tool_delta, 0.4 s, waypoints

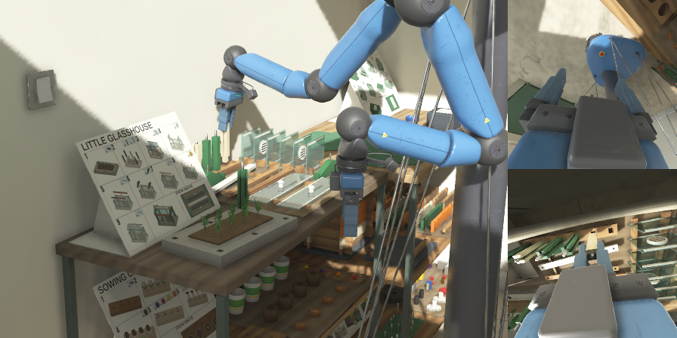R -87 568 2461, -15 98 9, 49 0 87, 19. L 215 600 1655, 0 100 0, 8 0 100, 94. Base. Camera 734, 0 28 96, 100 -1 0

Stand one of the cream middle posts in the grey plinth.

R416392476500500503481 L500500500 B500500500
